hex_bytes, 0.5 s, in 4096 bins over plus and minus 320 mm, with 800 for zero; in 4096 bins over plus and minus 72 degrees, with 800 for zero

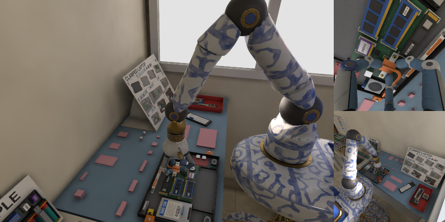R 30 587 585, 0 100 0, -96 0 28, 33, tips 0 -25 132, 22 12 133, -20 11 133. Base. Camera 1401, 0 50 87, 100 0 0

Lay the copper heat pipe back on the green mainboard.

800800800800800800B7D8007CF80E83F82A81A7BD81881A800800800
